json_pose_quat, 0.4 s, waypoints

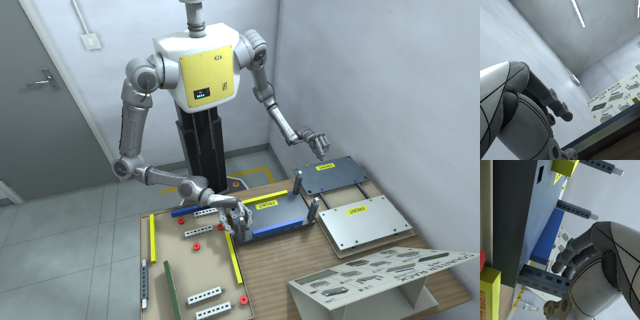R 606 -150 87, 95 -10 -29, 13 99 9, 38, tips 14 24 134, 25 77 135, 6 78 135, -11 43 72. L 451 397 45, 93 -24 -26, -25 7 -96, 22, tips 13 -14 132, 25 -65 138, 5 -40 107, -12 -38 99. Base. Camera 1001 -354 871, -62 34 -71, 50 87 -2
{"right": {"position": [0.606, -0.150, 0.087], "rotation": [0.594, 0.081, 0.800, -0.003], "gripper": 0.038, "thumb": [0.014, 0.024, 0.134], "index": [0.025, 0.077, 0.135], "middle": [0.006, 0.078, 0.135], "ring": [-0.011, 0.043, 0.072]}, "left": {"position": [0.451, 0.397, 0.045], "rotation": [0.371, -0.485, 0.629, -0.480], "gripper": 0.022, "thumb": [0.013, -0.014, 0.132], "index": [0.025, -0.065, 0.138], "middle": [0.005, -0.040, 0.107], "ring": [-0.012, -0.038, 0.099]}, "base": [0.000, 0.000, 0.000]}

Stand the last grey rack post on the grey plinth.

{"right": {"position": [0.575, -0.155, 0.100], "rotation": [0.586, 0.083, 0.806, 0.014], "gripper": 0.035, "thumb": [0.014, 0.025, 0.134], "index": [0.025, 0.075, 0.135], "middle": [0.006, 0.076, 0.135], "ring": [-0.011, 0.043, 0.071]}, "left": {"gripper": 0.028, "thumb": [0.011, -0.008, 0.133], "middle": [0.006, -0.041, 0.114], "ring": [-0.011, -0.040, 0.111]}}
